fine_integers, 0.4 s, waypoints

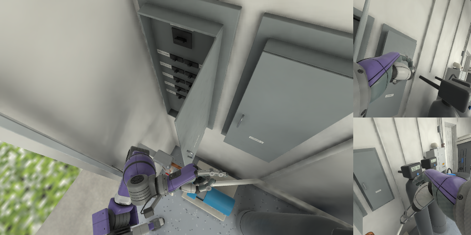R 317 -283 1485, 37 73 -57, 93 -22 30, 96, tips 15 -12 123, 21 106 124, 4 106 125, -13 107 122. L 496 165 1583, 74 -54 -40, -67 -53 -52, 0, tips 33 -78 95, 29 -109 121, 5 -40 64, -10 -37 59. Camera 426 132 2187, 4 44 -90, 96 -27 -9
31681,-28344,148509,-18602,-17118,-12304,9600,1492,-1201,12307,2112,10562,12425,394,10631,12533,-1256,10666,12163,49624,16508,158258,21351,-15125,17184,0,3317,-7787,9457,2919,-10935,12138,525,-4035,6427,-964,-3741,5889

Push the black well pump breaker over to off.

31653,-28343,148512,-18600,-17120,-12307,9600,1492,-1200,12307,2112,10562,12425,393,10631,12533,-1256,10666,12164,52627,14254,166184,16057,-17087,21817,0,3316,-7782,9453,2922,-10938,12135,524,-4037,6427,-962,-3743,5880
